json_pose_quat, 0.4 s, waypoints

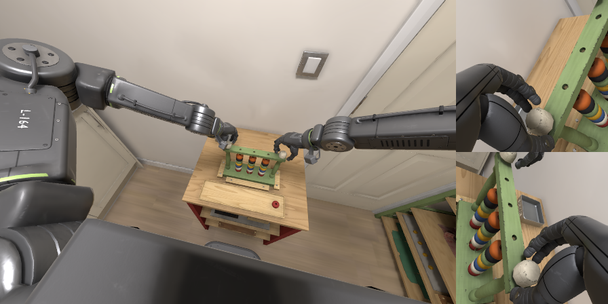R 480 -114 1011, -1 -1 -100, 61 79 -1, 36, tips 12 15 104, 20 64 105, 6 64 105, -8 35 54, -19 34 48. L 485 93 1011, 0 0 -100, -86 51 0, 36, tips 13 -15 104, 20 -64 106, 5 -64 105, -9 -34 54, -18 -33 49. Base. Head 12 54. Camera 126 18 1467, 57 12 -81, 21 -98 0
{"right": {"position": [0.480, -0.114, 1.011], "rotation": [0.003, -0.324, -0.946, 0.005], "gripper": 0.036, "thumb": [0.012, 0.015, 0.104], "index": [0.020, 0.064, 0.105], "middle": [0.006, 0.064, 0.105], "ring": [-0.008, 0.035, 0.054], "little": [-0.019, 0.034, 0.048]}, "left": {"position": [0.485, 0.093, 1.011], "rotation": [0.003, -0.495, 0.869, 0.001], "gripper": 0.036, "thumb": [0.013, -0.015, 0.104], "index": [0.020, -0.064, 0.106], "middle": [0.005, -0.064, 0.105], "ring": [-0.009, -0.034, 0.054], "little": [-0.018, -0.033, 0.049]}, "base": [0.000, 0.000, 0.000], "head": [0.210, 0.944]}

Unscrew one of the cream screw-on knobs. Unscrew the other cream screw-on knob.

{"right": {"position": [0.481, -0.116, 1.011], "rotation": [0.001, -0.525, -0.851, -0.001], "index": [0.019, 0.064, 0.105], "ring": [-0.008, 0.034, 0.054], "little": [-0.018, 0.034, 0.049]}, "left": {"position": [0.486, 0.093, 1.011], "rotation": [-0.002, -0.295, 0.955, 0.004], "ring": [-0.009, -0.033, 0.056], "little": [-0.018, -0.033, 0.050]}}
